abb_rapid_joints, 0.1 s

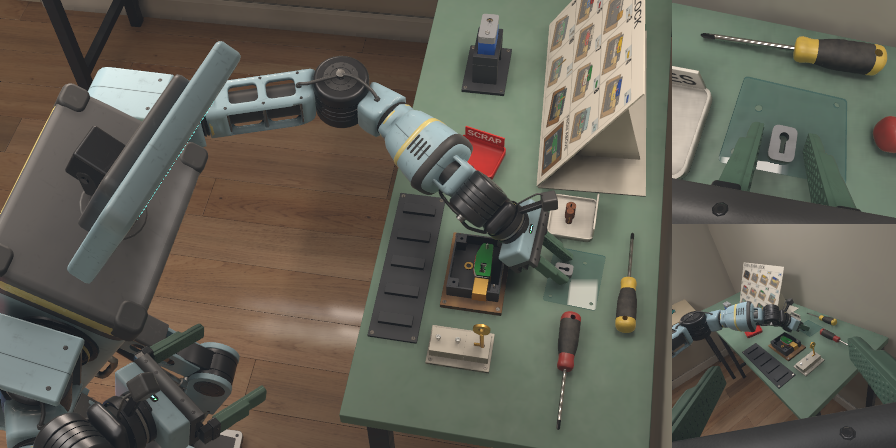R joints 104 63 -5 119 -67 79 9, 403 -263 1255, 54 79 -29, 82 -57 -1, 110. L joints 122 28 -98 66 -120 47 48, 793 210 860, 71 -5 -70, -7 -100 0, 37. Torso joints 323. Base. Camera 765 -792 2355, -20 55 -81, 97 22 -9
T_ROB_R: MoveAbsJ [104.5,63.3,-5.4,118.8,-66.6,78.9,9.2], vmax, fine, tool0;
T_ROB_R: g_MoveTo 110.0;
T_ROB_L: MoveAbsJ [121.7,28.0,-97.7,65.5,-119.7,47.0,48.2], vmax, fine, tool0;
T_ROB_L: g_MoveTo 36.8;
Set_torso [323.3];
Set_base [0.0,0.0,0.0];

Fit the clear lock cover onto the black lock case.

T_ROB_L: MoveAbsJ [121.7,28.0,-97.7,65.6,-119.8,47.0,48.1], vmax, fine, tool0;
T_ROB_L: g_MoveTo 0.0;
